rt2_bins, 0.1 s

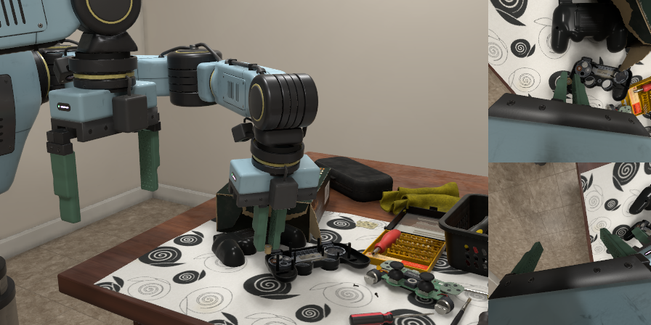R 479 -79 170, 0 0 -100, 0 100 0, 110. L 562 128 55, -16 12 -98, 64 77 -1, 11. Camera 904 -483 364, -51 82 -27, 85 53 0

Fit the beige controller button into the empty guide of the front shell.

0 128 128 128 128 128 128 0 128 128 128 128 128 128 235
